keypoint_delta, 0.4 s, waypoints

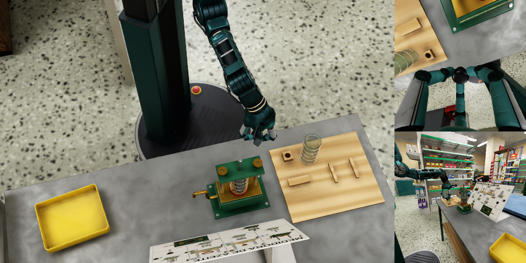R 129 1541 833, 0 100 1, -80 -1 61, 28, tips 0 -22 151, 19 11 152, -19 11 152. Base. Camera 1668, -3 88 48, 100 4 0

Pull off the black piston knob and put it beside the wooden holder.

R500580501489500507511500489t500519491i476486486m524487486 B500500500
